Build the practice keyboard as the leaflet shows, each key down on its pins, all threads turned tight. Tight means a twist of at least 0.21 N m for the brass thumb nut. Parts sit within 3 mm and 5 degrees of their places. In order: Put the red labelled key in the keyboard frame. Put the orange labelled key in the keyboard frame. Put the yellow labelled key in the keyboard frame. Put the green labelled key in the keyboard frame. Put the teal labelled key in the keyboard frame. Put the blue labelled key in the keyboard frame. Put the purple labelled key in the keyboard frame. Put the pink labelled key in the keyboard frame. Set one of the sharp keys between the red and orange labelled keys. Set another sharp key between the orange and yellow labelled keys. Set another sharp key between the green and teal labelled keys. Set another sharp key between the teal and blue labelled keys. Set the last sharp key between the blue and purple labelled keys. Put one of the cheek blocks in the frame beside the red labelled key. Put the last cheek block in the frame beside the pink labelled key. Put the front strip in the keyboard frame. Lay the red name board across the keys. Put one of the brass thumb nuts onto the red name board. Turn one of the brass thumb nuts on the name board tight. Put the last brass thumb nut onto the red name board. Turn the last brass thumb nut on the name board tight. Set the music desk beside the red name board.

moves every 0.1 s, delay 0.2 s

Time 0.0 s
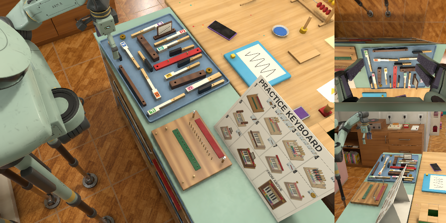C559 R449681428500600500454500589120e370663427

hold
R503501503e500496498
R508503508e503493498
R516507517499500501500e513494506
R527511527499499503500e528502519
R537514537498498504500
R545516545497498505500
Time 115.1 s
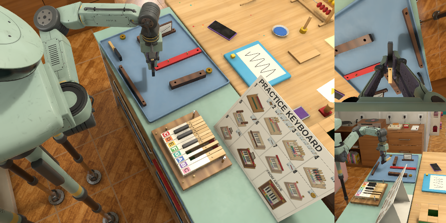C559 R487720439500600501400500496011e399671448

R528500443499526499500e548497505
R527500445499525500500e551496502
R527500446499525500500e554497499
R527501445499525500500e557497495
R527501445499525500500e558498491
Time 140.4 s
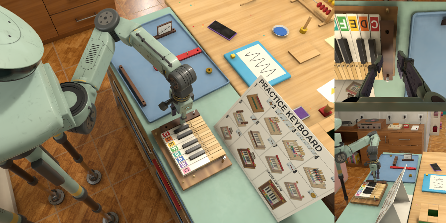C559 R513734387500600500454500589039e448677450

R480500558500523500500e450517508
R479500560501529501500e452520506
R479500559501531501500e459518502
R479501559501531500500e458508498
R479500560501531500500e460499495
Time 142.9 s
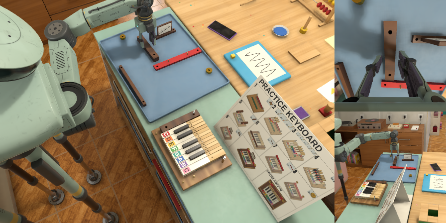C559 R477739490500600500585500552042e397691451

hold
hold
R500500500500500500460
R500500500500500500460
R500500500500500500460
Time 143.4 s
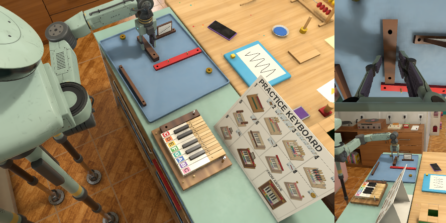C559 R478741490500600500585500552042e397693452

hold
hold
hold
hold
hold
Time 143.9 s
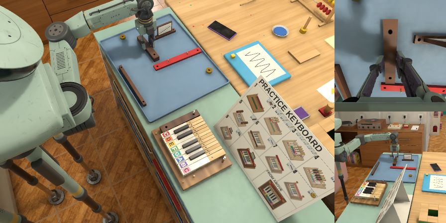C559 R478741490500600500585500552030e397693452

hold
hold
R500493500
R501484498
R504471490e502483499
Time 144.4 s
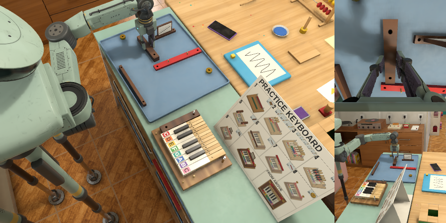C559 R478741490500600500585500552029e397693452

R508464480500499500500e503475498
R514465466500496500500e503465495
R519472453500493500500e504468495
R523480444500489500500e507477497
R524489441499485500500e511484499
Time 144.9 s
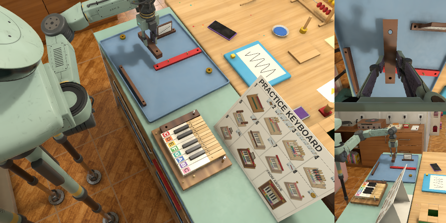C559 R482725479500600501583500556029e398682450

R524496441498482500500e515486500
R525498439499480500500e519487501
R525499441499479500500e524492503
R525500440499479499500e528491502
R525500440499479499500e531486500
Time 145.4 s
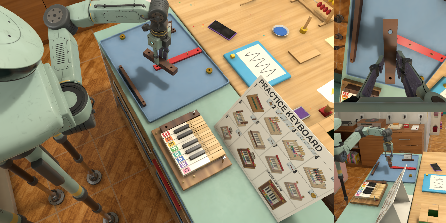C559 R495721447499600501562500579029e404672449

R524500440499479500500e536488500
R525500440499478500500e542496501
R525501441499479499500e548502500
R524500441499479499500e550501497
R525500439499479499500e555501493
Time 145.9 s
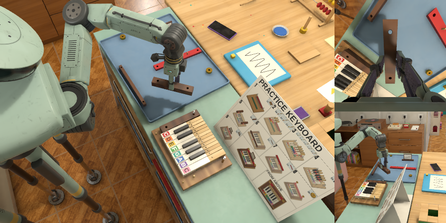C559 R508721414499600501526499597029e423666450

R525500439499479500500e559506490
R524500441499479500500e558503484
R525500441500479499500e559506480
R525500440500479499500e557502474
R524500441499481499500
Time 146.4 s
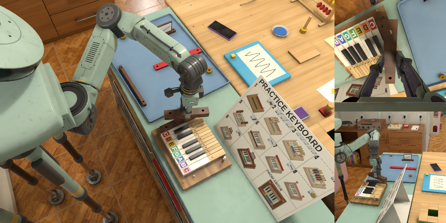C559 R521721382499600500486499599029e453667445

R524500441499483499500e551502465
R523501443500487499500e549507463
R522503446500491500500e542501460
R519503454500494499500
R515503465
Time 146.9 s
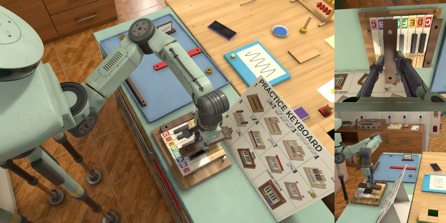C559 R534722350499600501457499590029e483668427

R510505479499499499500
R506506489
hold
hold
hold
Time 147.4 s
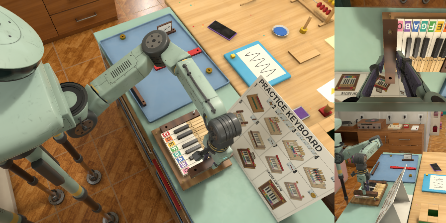C559 R540724335500600500453500588029e494669413

R500500500
hold
R500502500
R500504500
R500505500
R500505500
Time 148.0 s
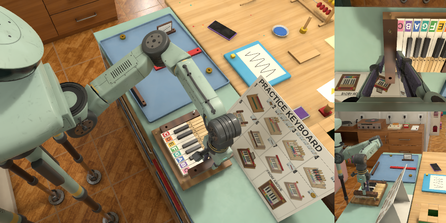C559 R540725335500600500453500589029e495669413

R500505501
R500505501
R500505500
R499505500
R499505500
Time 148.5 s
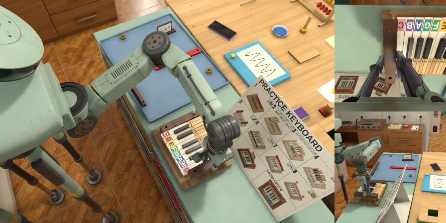C559 R540728336500600500453500588029e495671414

R500505500
R500505500
R500504500e500499500
R500504500e500498499
R500505500
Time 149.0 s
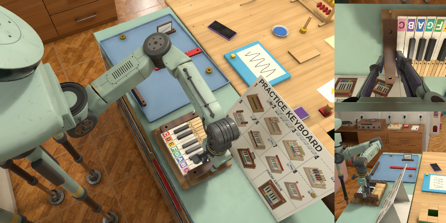C559 R540730336500600500454500589029e495672414

R500505500
R500505500
R500505500
R500505500
R500505500
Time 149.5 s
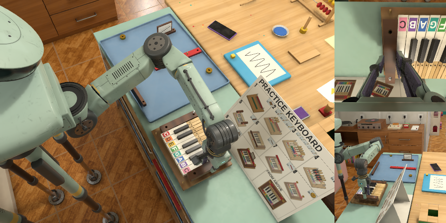C559 R540733336500600500453500589029e495673414

R500505500
R500505500
R500504500
R500502500
R500501500
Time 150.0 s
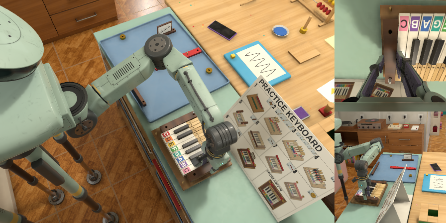C559 R540736336500600500453500588029e496674414

hold
hold
R500500500500500500510
hold
hold
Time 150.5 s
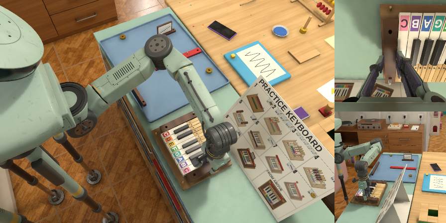C559 R540737336500600500453500588029e496674414

hold
hold
R500500500500500500492
hold
hold
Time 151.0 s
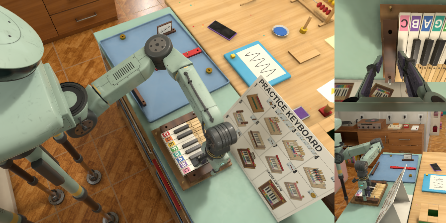C559 R540737336500600500453500588039e496675414

hold
hold
R500494500
R499488501500500500486
R495486506500501500500
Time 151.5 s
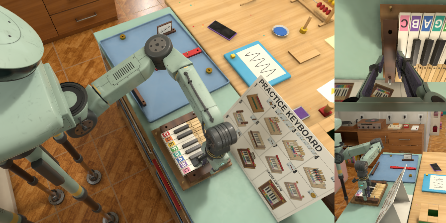C559 R540736336500600500453500588031e496675414

R489488512500502500500e488492512
R479492524500506500500e479493523
R471496535500511500500
R464498542500520500500
R462500545500528501500
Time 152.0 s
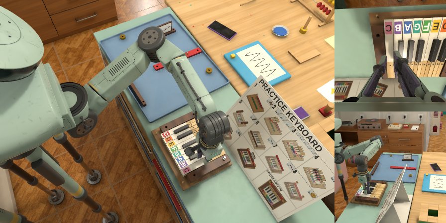C559 R533730343501600500460500592017e490671420

R460500547500533501500e454515540
R460500547501534501500e451517537
R460500547501534501500e448520533
R460501547500535501500e444524529
R460501546500535501500e436514524
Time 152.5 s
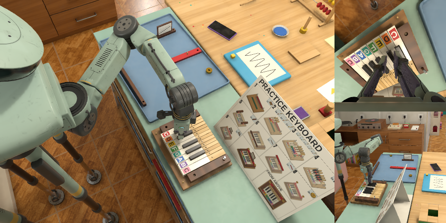C559 R512730368501600500514500599017e467678442

R460501547501535501500e430506518
R459501548501535501500e423501511
R461502546501532501500e421496503
R461504545501527501500e424503497
R464506541501520501500e430503491
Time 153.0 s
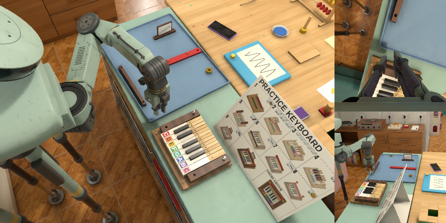C559 R491731393501600500570500571017e430686455

R473510532500511501500e447504489
R480513524500505501500e463510491
R489512513
R496510505
R499506501
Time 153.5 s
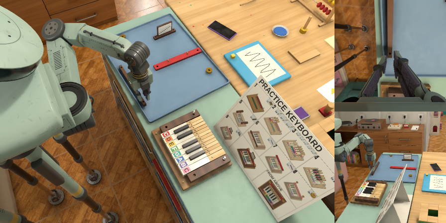C559 R475736411500600499586500551017e396689451

hold
hold
hold
R500507501
R500513501
R500514501
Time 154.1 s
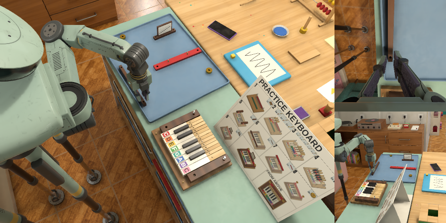C559 R475738412500600500586500551017e394691450

R500510500
R499506500
hold
R500500500
R500500500500500500483
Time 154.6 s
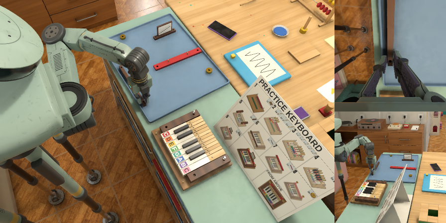C559 R474743412500600500586500551017e394694451

hold
hold
hold
hold
hold
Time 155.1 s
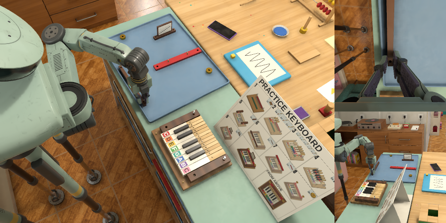C559 R474743412500600500586500551014e394694450

hold
hold
R500492500
R501483499500501500500
R502472495500507500500e508484501
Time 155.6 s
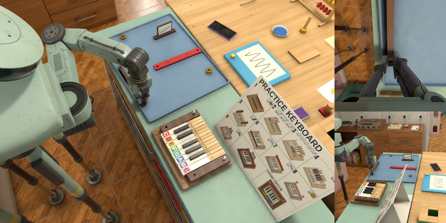C559 R474743412500600500586500551013e394694450

R504466491500516500500e509469499
R505468487500530500500e514472500
R506476484500542500500e516478501
R507484483500548500500e519487503
R507489483500548501500e520488503
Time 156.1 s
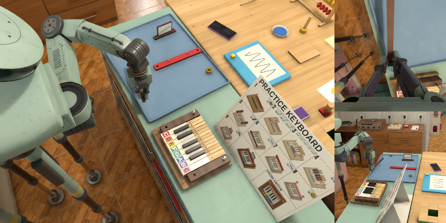C559 R476728408500600500598500520013e397684451

R507492482500548501500e521490503
R507494481500548500500e524497504
R508497480499547500500e523495503
R508498480499548500500e528502504
R508499480500548500500e527501504
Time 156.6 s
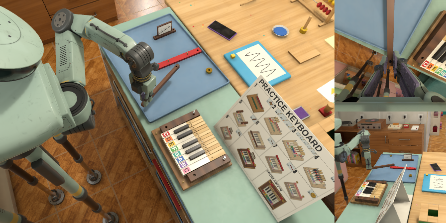C559 R480723398500600500575500434013e409678452

R508500480500548500500e527498502
R507500480500549500500e532505502
R508501480500549500500e536515504
R508502480500548500500e539518502
R508502480500547500500e539517499
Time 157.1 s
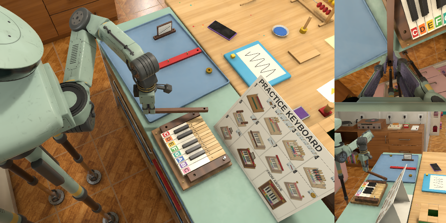C559 R484722387499600500493500400013e425678453

R508504478499547500500e541519496
R509507477499546500500e541520494
R509514477500535499500e536515492
R508520480500521499500
R505519487500511500500
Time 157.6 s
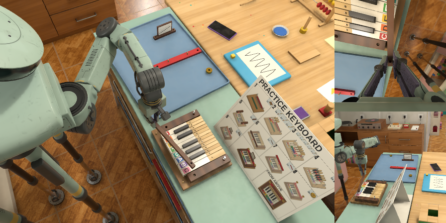C559 R489725375499600500419500441013e448689452

R502513496
R500506499
hold
hold
hold
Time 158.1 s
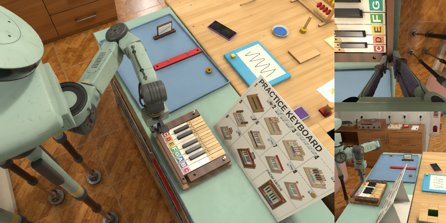C559 R491732370499600501411500454013e456694450

hold
R501500501
R501501501
R500503500
R500504500
R500505500
R500505500
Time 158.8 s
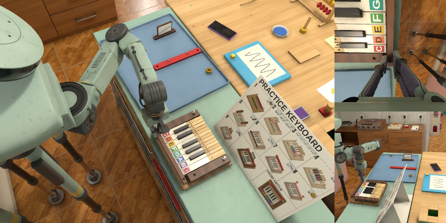C559 R491733370499600501412500453013e456694450

R500504500
R500504500
R500505500
R500505500
R500505500
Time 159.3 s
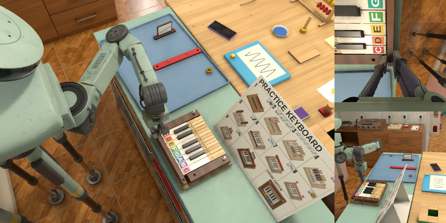C559 R491736370499600501412500453013e455696450

R500505500
R500504500
R500504500
R500505500e498500501
R500504500
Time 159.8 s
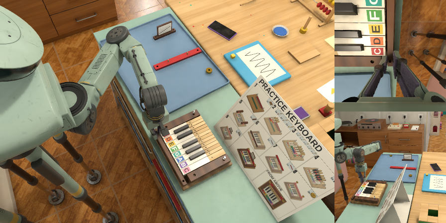C559 R491738370499600501411500453013e455698450

hold
hold
R500501500500500500510
hold
hold
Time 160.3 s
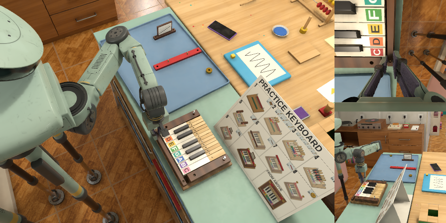C559 R491740370500600500411500453013e455698450

hold
hold
R500500500500500500493
hold
hold
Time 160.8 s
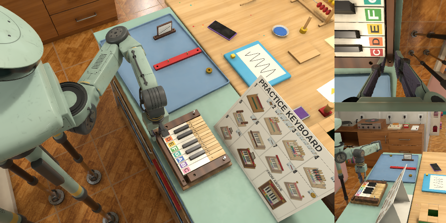C559 R491740370500600500411500453023e455698450

hold
R500493500
R500484501500500500526
R501476502
R502472506500498500500e497484500
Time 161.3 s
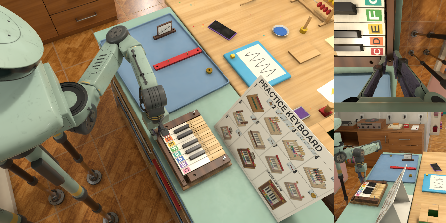C559 R491738370500600500411500453016e455697450

R504476519500495500500e486493504
R507484535500490500500e479516507
R511493548500482500500e470525510
R513498557500475501500e456507511
R513500562500470501500e444475508
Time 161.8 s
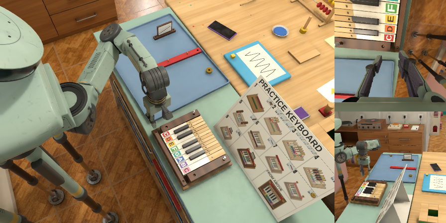C559 R493726381500600500417500444042e450696452

R514501564501467500500e443457503
R514500565501466499500e455467499
R514500563501467499500e471487499
R514500562501468500500e484494499
R514500562501468500500e491496499
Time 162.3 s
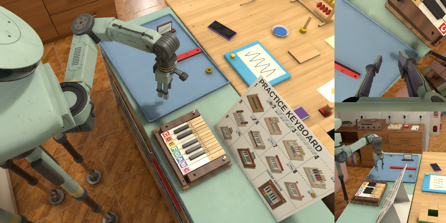C559 R501726415499600499462499407042e424687455

R514500563501467499500e496496499
R513501564501467499500e500495499
R513502563502470500500
R514503561502473500500
R513508556502480500500
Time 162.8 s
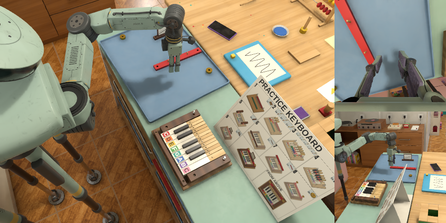C559 R508726449500600498521499402042e420685455

R511513547501488500500e512503500
R507519533
R505523518502498499500
R502521507
R501514502
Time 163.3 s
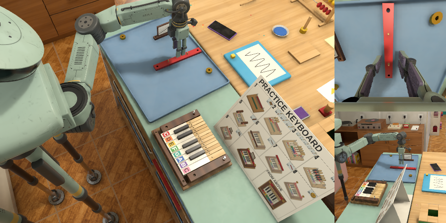C559 R514732473499600499546499411042e427686455

R500508500
hold
hold
hold
R501505500
R501510500
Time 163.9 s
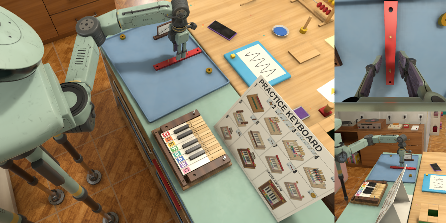C559 R514738474500600500546500411042e426690455

R501515500
R500516500e500506501
R500514500e498503500
R500509500
R500504500
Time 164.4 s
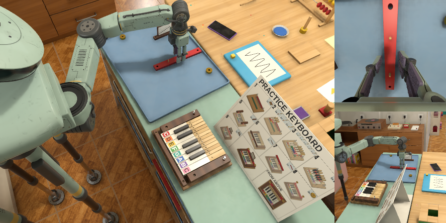C559 R514743474500600500546500411042e426693456

hold
R500500500500500500460
R500500500500500500460
R500500500500500500460
R500500500500500500462
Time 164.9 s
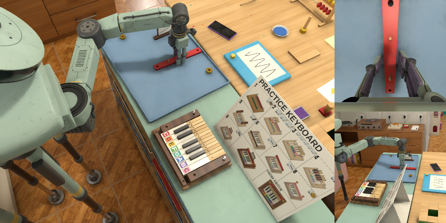C559 R514746474500600500546500411041e426694456

hold
hold
hold
hold
hold
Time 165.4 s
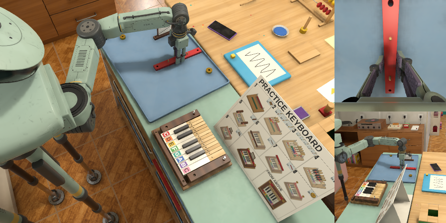C559 R514746474500600500546500411029e426694456

hold
R500493500
R501484498
R503472490500499500500
R505464480500497500500e506481498
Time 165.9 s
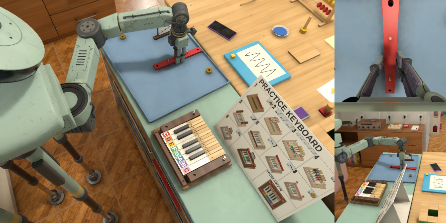C559 R514744474500600500546500411029e426693456

R509464464500491500500e508479497
R512472450499483501500e511480496
R515482442499476501500e514483496
R516490440499471500500e517486496
R516495438500468500500e520487495
